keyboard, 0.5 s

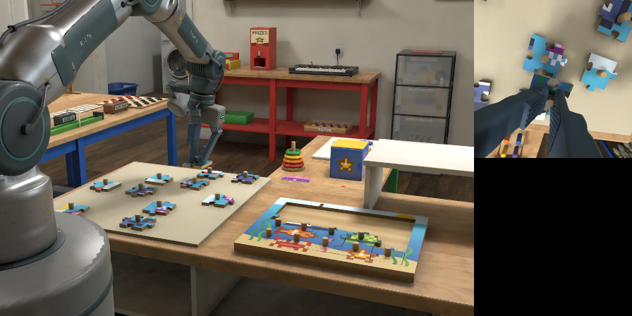R -110 394 1400, -14 99 6, -91 -15 39, 9. Base. Camera 461, 0 27 96, 100 0 0

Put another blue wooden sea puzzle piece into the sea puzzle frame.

> d94 r1 s102 i1 q1 x9
